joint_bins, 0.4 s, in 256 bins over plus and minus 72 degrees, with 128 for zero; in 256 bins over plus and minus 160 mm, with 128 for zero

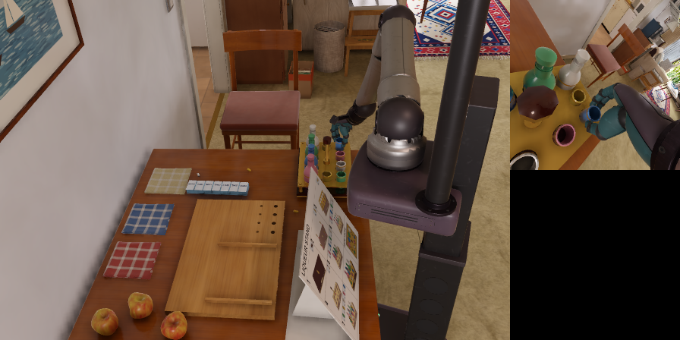R joints 77 71 11 92 -30 -17 -1, 320 -472 84, 0 0 -100, 73 -68 0, 27, tips 16 27 124, 24 69 125, 7 68 125, -10 43 56, -22 41 51. Torso joints 841. Base. Camera -72 1106 1200, 34 -72 -61, -92 -38 -7

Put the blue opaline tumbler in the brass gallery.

128 130 127 126 128 127 128 32 127 128 129 128 128 128 128 128 128 128 128 128 128 128 128 128 128 128 128
